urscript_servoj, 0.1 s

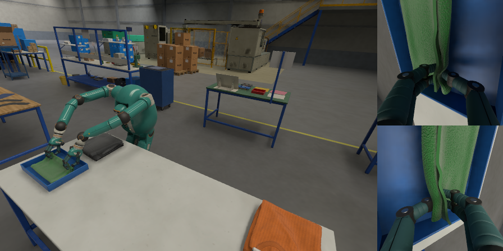R joints 97 30 -105 50 87 -36 42, 730 -104 49, 55 10 -83, 82 15 56, 1, tips 0 -10 143, 12 8 144, -12 9 145. L joints 92 34 -94 56 74 -41 45, 722 116 47, 56 -10 -83, -81 14 -56, 2, tips 0 10 143, 12 -9 144, -12 -9 144. Torso joints 469. Base. Camera 1150 1308 909, -77 -45 -45, -52 85 5
servoj([1.6995, 0.5169, -1.8331, 0.8741, 1.5247, -0.6276, 0.7269]) # right
rq_move(253) # right
set_thumb([0.000, -0.010, 0.143]) # right
set_index([0.012, 0.008, 0.144]) # right
set_middle([-0.012, 0.009, 0.145]) # right
servoj([1.6100, 0.5908, -1.6340, 0.9721, 1.2981, -0.7118, 0.7809]) # left
rq_move(252) # left
set_thumb([0.000, 0.010, 0.143]) # left
set_index([0.012, -0.009, 0.144]) # left
set_middle([-0.012, -0.009, 0.144]) # left
set_torso([0.469])
set_base([0.000, 0.000, 0.0000])

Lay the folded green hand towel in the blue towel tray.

servoj([1.6977, 0.5255, -1.8442, 0.9004, 1.5026, -0.6182, 0.7589]) # right
rq_move(255) # right
set_thumb([0.000, 0.015, 0.129]) # right
set_index([0.012, -0.011, 0.136]) # right
set_middle([-0.012, -0.009, 0.136]) # right
servoj([1.6055, 0.5921, -1.6437, 0.9898, 1.2728, -0.7121, 0.8108]) # left
rq_move(255) # left
set_thumb([0.000, -0.014, 0.129]) # left
set_index([0.012, 0.009, 0.135]) # left
set_middle([-0.012, 0.009, 0.135]) # left
